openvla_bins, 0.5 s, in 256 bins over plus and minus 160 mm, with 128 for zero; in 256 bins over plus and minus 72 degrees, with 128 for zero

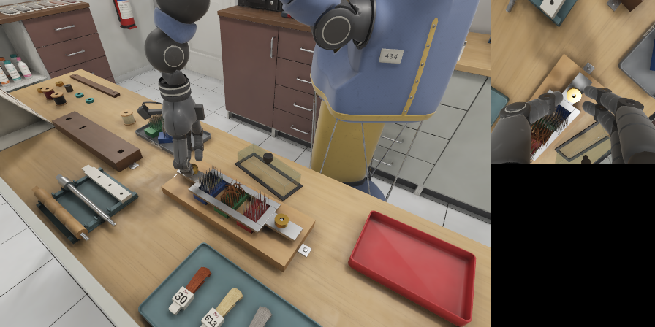R -135 -4 653, 2 75 66, 3 -66 75, 35, tips 0 -29 177, 15 28 178, -15 28 178. Base. Camera 512, -1 -75 -66

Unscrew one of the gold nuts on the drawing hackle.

126 128 129 130 197 189 59 128 128 128 128 128 128 128 128 128 128 128 128
